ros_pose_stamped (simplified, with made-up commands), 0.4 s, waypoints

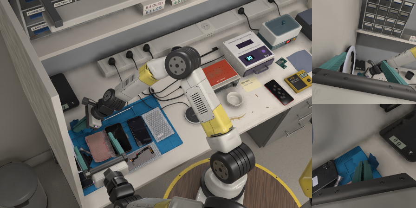R 731 -254 44, 59 25 -76, 39 -92 0, 3. L 554 -44 381, 68 -72 -14, -73 -69 -2, 110. Camera 297 470 1474, 8 -55 -83, -97 -25 8
right_pose: {position: {x: 0.7312, y: -0.2538, z: 0.0436}, orientation: {x: -0.921, y: -0.186, z: -0.336, w: 0.070}}
right_gripper: {position: 0.0032}
left_pose: {position: {x: 0.5541, y: -0.0437, z: 0.3811}, orientation: {x: 0.689, y: -0.305, z: 0.606, w: 0.253}}
left_gripper: {position: 0.1100}

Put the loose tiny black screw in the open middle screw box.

right_pose: {position: {x: 0.7326, y: -0.2564, z: 0.0219}, orientation: {x: -0.921, y: -0.186, z: -0.335, w: 0.067}}
right_gripper: {position: 0.0061}
left_pose: {position: {x: 0.5539, y: -0.0439, z: 0.3813}, orientation: {x: 0.689, y: -0.305, z: 0.607, w: 0.254}}
